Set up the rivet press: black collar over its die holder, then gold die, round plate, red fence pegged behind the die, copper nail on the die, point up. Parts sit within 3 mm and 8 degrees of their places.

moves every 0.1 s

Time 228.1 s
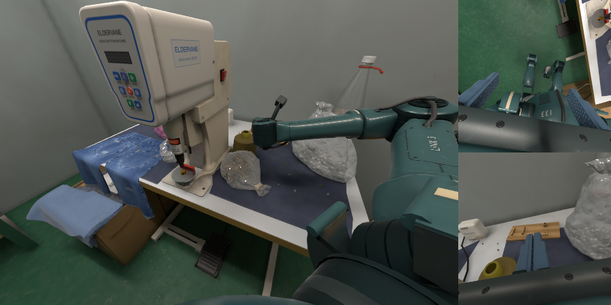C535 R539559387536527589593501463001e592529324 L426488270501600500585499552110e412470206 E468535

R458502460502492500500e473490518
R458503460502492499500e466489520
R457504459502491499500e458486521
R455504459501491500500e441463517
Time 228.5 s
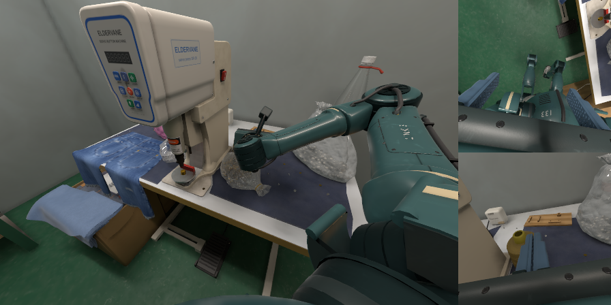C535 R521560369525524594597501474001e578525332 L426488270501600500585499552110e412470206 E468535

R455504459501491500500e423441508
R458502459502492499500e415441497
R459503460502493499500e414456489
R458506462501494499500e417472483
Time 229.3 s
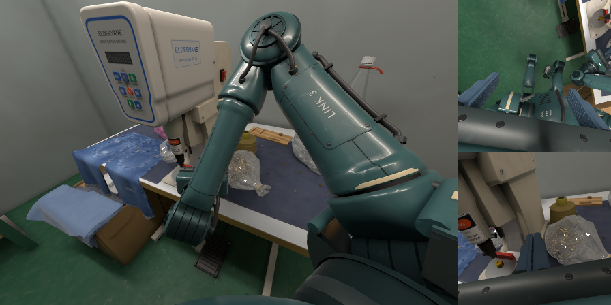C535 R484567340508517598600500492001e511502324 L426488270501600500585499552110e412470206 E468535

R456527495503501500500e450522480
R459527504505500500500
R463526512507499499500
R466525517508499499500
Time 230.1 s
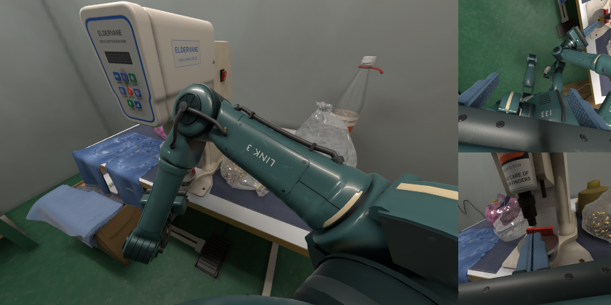C535 R457585347509501600600500491001e487523315 L426488270501600500585499552110e412470206 E468535

hold
hold
R500500500
hold
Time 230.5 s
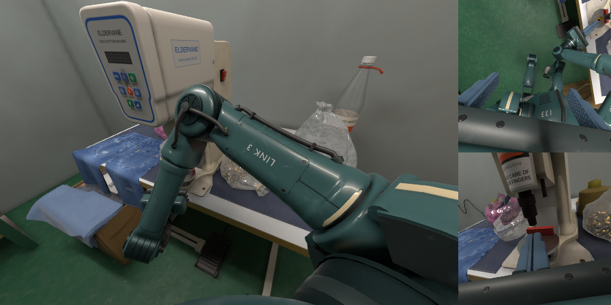C535 R457585347509501600600500491001e488523316 L426488270501600500585499552110e412470206 E468535

hold
hold
hold
hold
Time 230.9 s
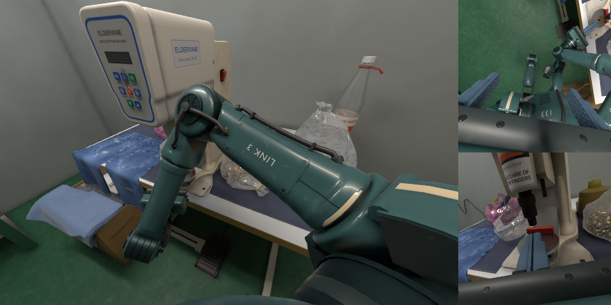C535 R457585347509501600600500491001e488523316 L426488270501600500585499552110e412470206 E468535

hold
hold
hold
hold
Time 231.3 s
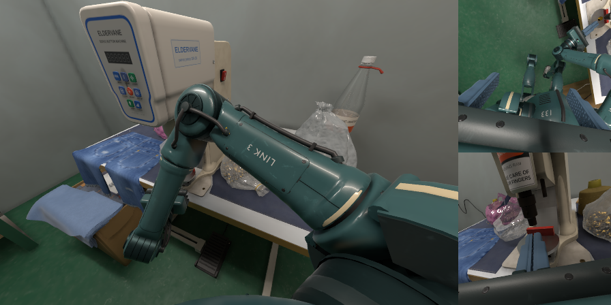C535 R457585347509501600600500491001e488523316 L426488270501600500585499552110e412470206 E468535

hold
hold
hold
hold
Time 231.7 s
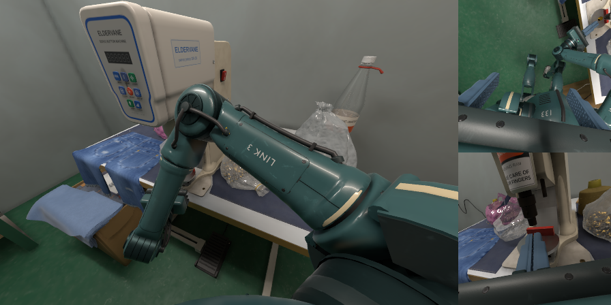C535 R457585347509501600600500491001e488523316 L426488270501600500585499552110e412470206 E468535

hold
hold
hold
hold
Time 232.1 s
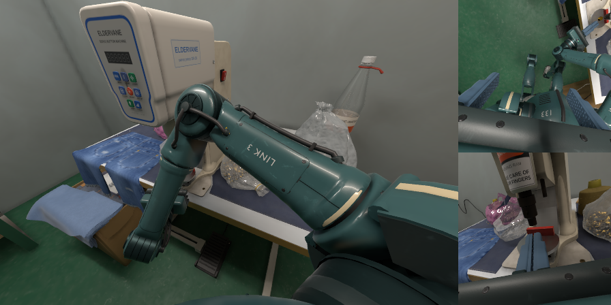C535 R457585347509501600600500491001e488523316 L426488270501600500585499552110e412470206 E468535

hold
hold
hold
hold
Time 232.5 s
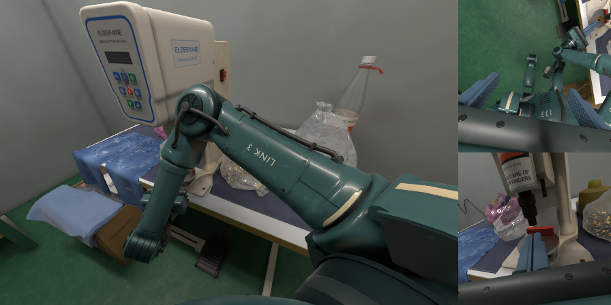C535 R457585347509501600600500491001e488523316 L426488270501600500585499552110e412470206 E468535

hold
hold
hold
hold
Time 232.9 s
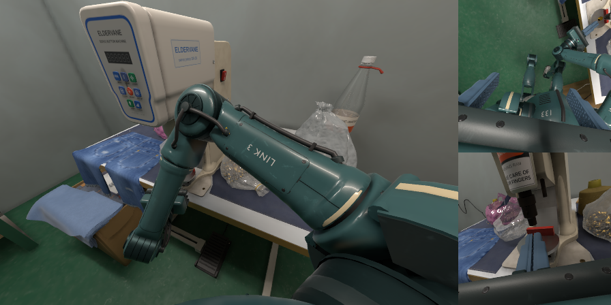C535 R457585347509501600600500491001e488523316 L426488270501600500585499552110e412470206 E468535

hold
hold
hold
hold
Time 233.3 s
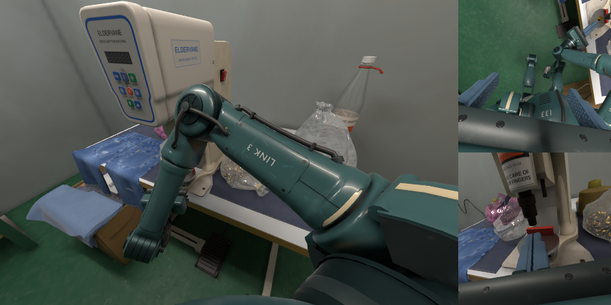C535 R457585347509501600600500491001e488523316 L426488270501600500585499552110e412470206 E468535

hold
hold
hold
hold
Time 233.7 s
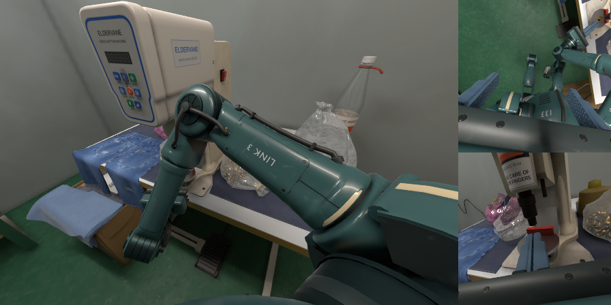C535 R457585347509501600600500491001e488523316 L426488270501600500585499552110e412470206 E468535

hold
hold
hold
hold
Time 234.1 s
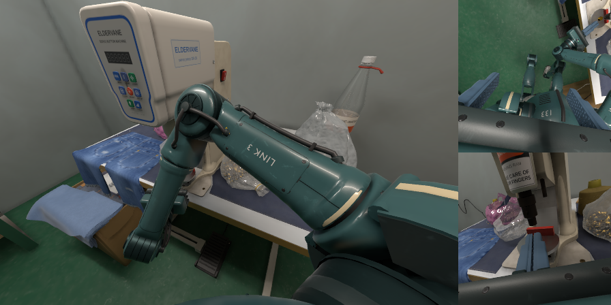C535 R457585347509501600600500491001e488523316 L426488270501600500585499552110e412470206 E468535

hold
hold
hold
hold
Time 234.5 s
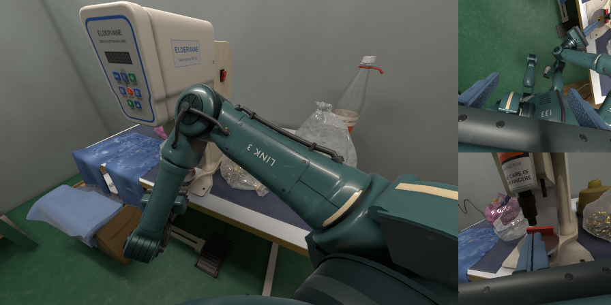C535 R457585347509501600600500491001e488523316 L426488270501600500585499552110e412470206 E468535

hold
hold
hold
hold
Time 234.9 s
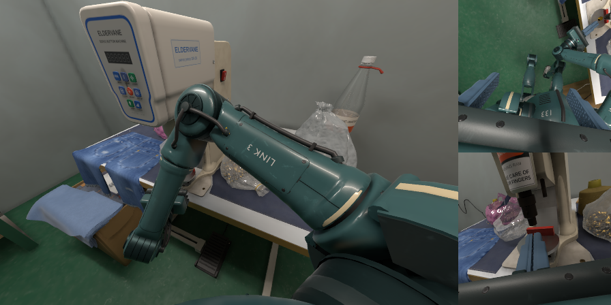C535 R457585347509501600600500491001e488523316 L426488270501600500585499552110e412470206 E468535

hold
hold
hold
hold
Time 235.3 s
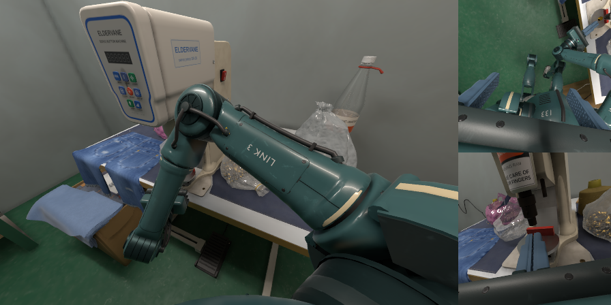C535 R457585347509501600600500491001e488523316 L426488270501600500585499552110e412470206 E468535

hold
hold
hold
hold
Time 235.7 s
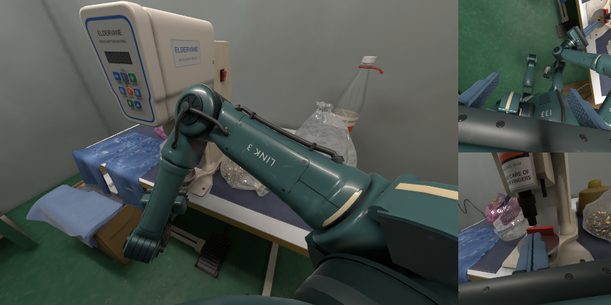C535 R457585347509501600600500491001e488523316 L426488270501600500585499552110e412470206 E468535

hold
hold
hold
hold
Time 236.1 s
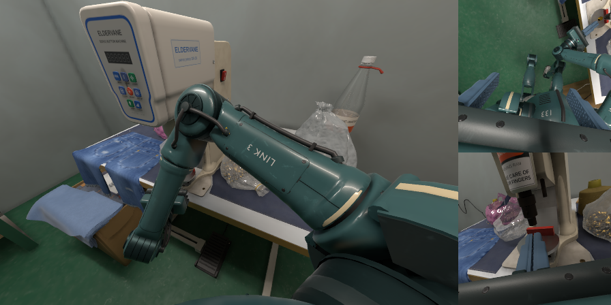C535 R457585347509501600600500491001e488523316 L426488270501600500585499552110e412470206 E468535

hold
hold
hold
hold
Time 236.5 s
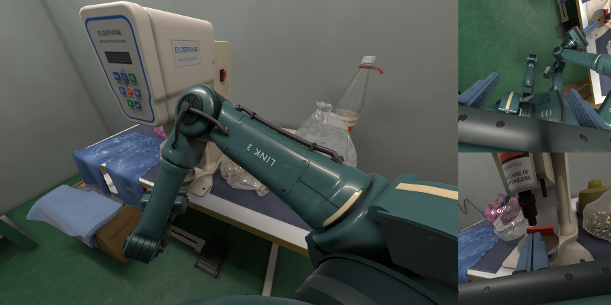C535 R457585347509501600600500491001e488523316 L426488270501600500585499552110e412470206 E468535

hold
hold
hold
hold
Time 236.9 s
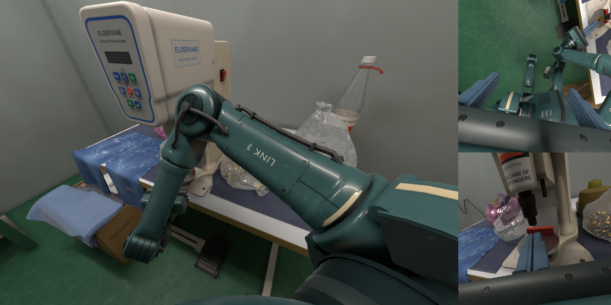C535 R457585347509501600600500491001e488523316 L426488270501600500585499552110e412470206 E468535

hold
hold
hold
hold
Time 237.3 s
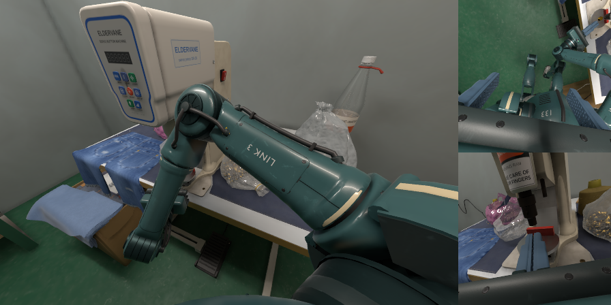C535 R457585347509501600600500491001e488523316 L426488270501600500585499552110e412470206 E468535

hold
hold
hold
hold
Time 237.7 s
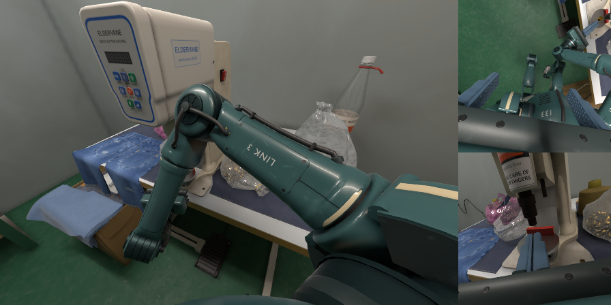C535 R457585347509501600600500491001e488523316 L426488270501600500585499552110e412470206 E468535

hold
hold
hold
hold
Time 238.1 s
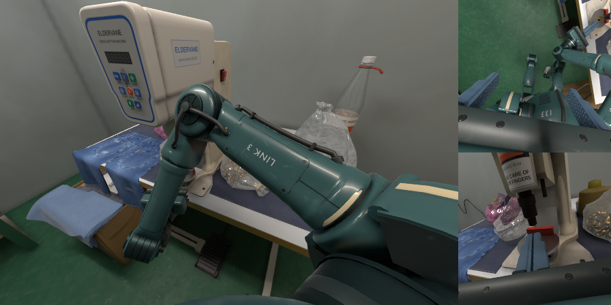C535 R457585347509501600600500491001e488523316 L426488270501600500585499552110e412470206 E468535

hold
hold
hold
hold
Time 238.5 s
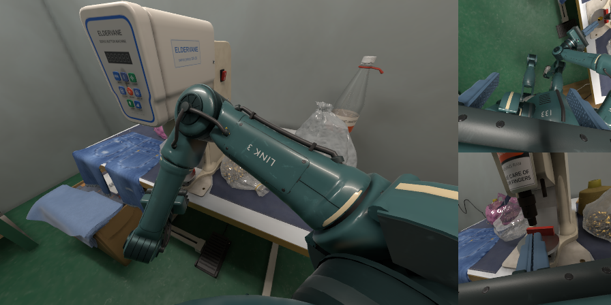C535 R457585347509501600600500491001e488523316 L426488270501600500585499552110e412470206 E468535

hold
hold
hold
hold
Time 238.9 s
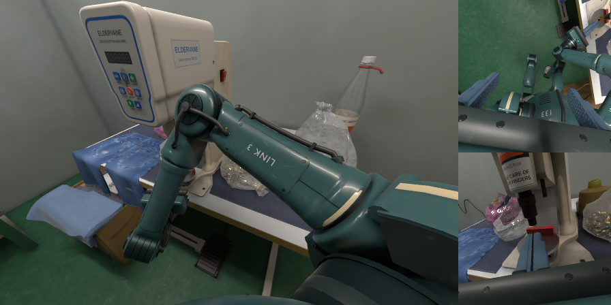C535 R457585347509501600600500491001e488523316 L426488270501600500585499552110e412470206 E468535

hold
hold
hold
hold
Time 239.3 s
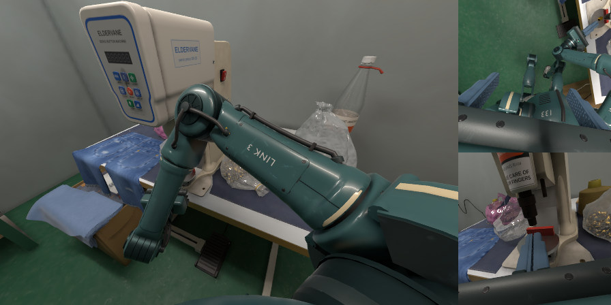C535 R457585347509501600600500491001e488523316 L426488270501600500585499552110e412470206 E468535

hold
hold
hold
hold
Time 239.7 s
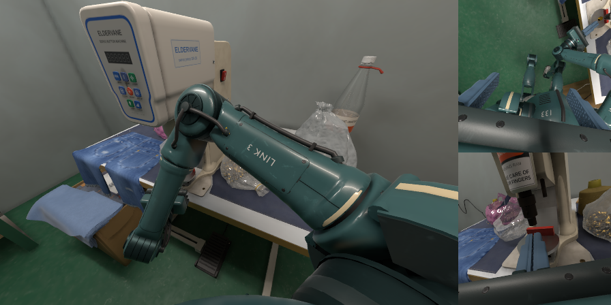C535 R457585347509501600600500491001e488523316 L426488270501600500585499552110e412470206 E468535

hold
R501499506
R501498511
R501499511
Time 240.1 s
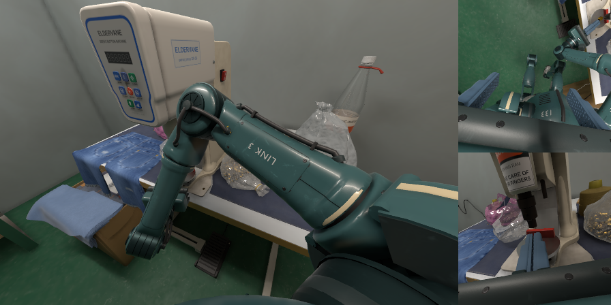C535 R458584349509501600600500491001e489522317 L426488270501600500585499552110e412470206 E468535

R501500508501500499500
R501499506
R500500505500500500500e504502505
R500500503e504503505
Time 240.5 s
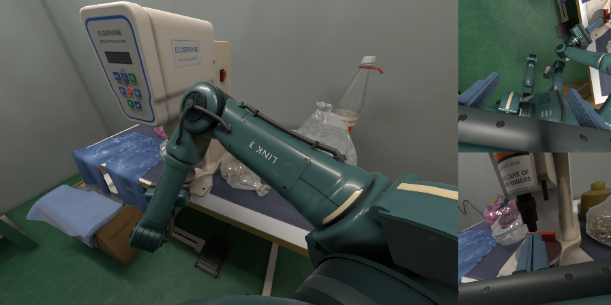C535 R458584352509500600600500491001e490522318 L426488270501600500585499552110e412470206 E468535

hold
hold
hold
hold
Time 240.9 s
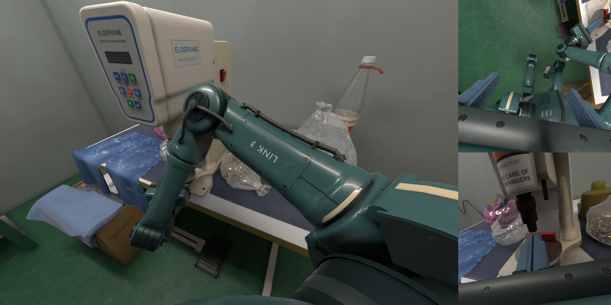C535 R458584352509501600600500491001e490523318 L426488270501600500585499552110e412470206 E468535

hold
hold
hold
hold
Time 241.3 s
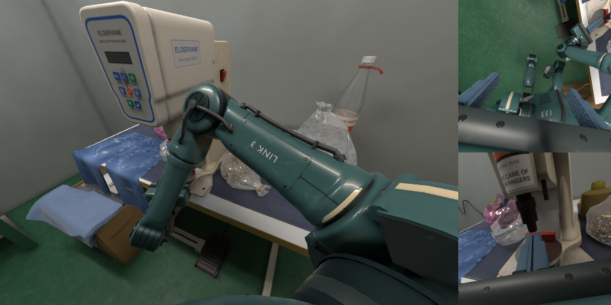C535 R458584352509501600600500491001e490523318 L426488270501600500585499552110e412470206 E468535

hold
hold
hold
hold
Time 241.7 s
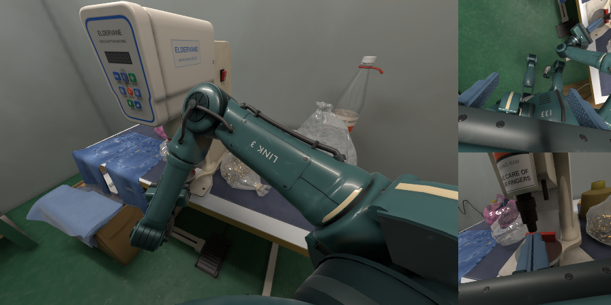C535 R458584352509500600600500491001e490523318 L426488270501600500585499552110e412470206 E468535

hold
hold
hold
hold
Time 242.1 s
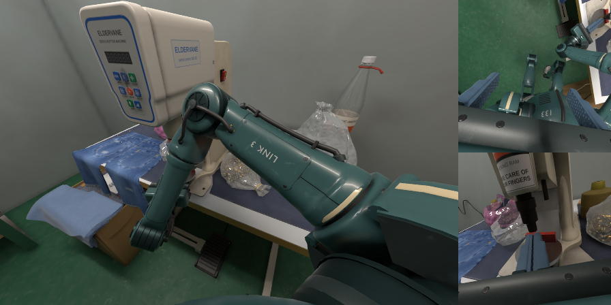C535 R458584352509500600600500491001e490523318 L426488270501600500585499552110e412470206 E468535

hold
hold
hold
hold
